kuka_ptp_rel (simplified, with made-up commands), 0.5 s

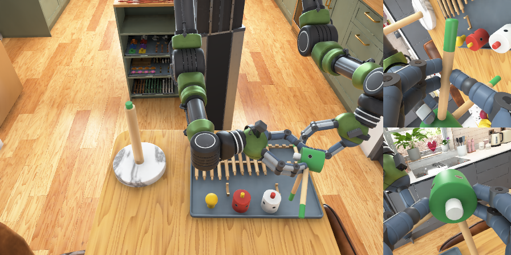R joints 11 30 62 92 -103 9, 717 -107 1213, 61 79 -6, 78 -61 -12, 42, tips 0 -25 144, 12 35 146, -12 34 146. L joints -10 39 67 23 -88 -115, 666 -46 1176, -26 -81 -53, 62 28 -73, 5, tips 0 10 143, 12 -12 146, -12 -12 146. Torso joints 816. Base. Camera 1083 -509 1762, -68 23 -69, 31 95 0

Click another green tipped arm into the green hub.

R: PTP_REL {A1 0.20, A2 0.75, A3 -0.82, A4 -0.01, A5 -0.20, A6 -0.06}
R: GRIP(27.1)
R: SET_thumb({thumb_x 0.0, thumb_y 0.1, thumb_z 0.1})
R: SET_index({index_x 0.0, index_y 1.0, index_z 1.5})
R: SET_middle({middle_x 0.0, middle_y 1.2, middle_z 1.4})
L: PTP_REL {A1 0.19, A2 -0.83, A3 0.97, A4 0.06, A5 -0.20, A6 -0.11}
L: GRIP(0.0)
